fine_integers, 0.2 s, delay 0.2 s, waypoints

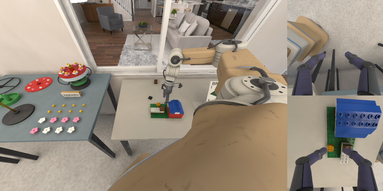R 303 -462 109, -2 2 -100, -73 68 3, 43, tips 0 -30 145, 0 30 146. L 277 341 133, 0 0 -100, 73 68 0, 51, tips 0 34 146, 0 -33 146. Base. Head -42 48. Camera 80 -54 639, 49 -45 -75, -67 -74 0
30252,-46165,10948,12537,-28748,-424,4283,0,-2981,14540,0,2962,14640,27725,34132,13292,-12463,-28785,0,5113,0,3432,14619,0,-3341,14638,0,0,0,-7344,8391

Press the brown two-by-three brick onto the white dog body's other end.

30386,-46017,10948,12560,-28769,-231,4362,0,-2906,14540,0,2918,14645,27735,34195,13239,-12341,-28959,-7,5078,0,3374,14540,0,-3302,14623,-180,-317,84,-7291,8391
